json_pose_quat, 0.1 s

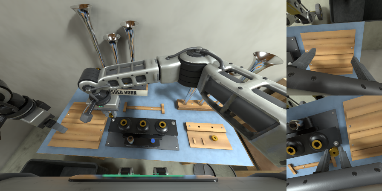R 324 150 113, 0 -1 -100, 6 100 -1, 25. L 261 366 138, 0 0 -100, 34 94 0, 98. Base. Head 0 52. Camera 116 0 516, 62 0 -78, 0 -100 0
{"right": {"position": [0.324, 0.150, 0.113], "rotation": [0.001, -0.032, -0.999, 0.003], "gripper": 0.025}, "left": {"position": [0.261, 0.366, 0.138], "rotation": [0.000, -0.171, -0.985, -0.002], "gripper": 0.098}, "base": [0.000, 0.000, 0.000], "head": [0.000, 0.900]}

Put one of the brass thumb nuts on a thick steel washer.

{"right": {"position": [0.327, 0.155, 0.112], "rotation": [-0.002, -0.028, -1.000, 0.001], "gripper": 0.012}}
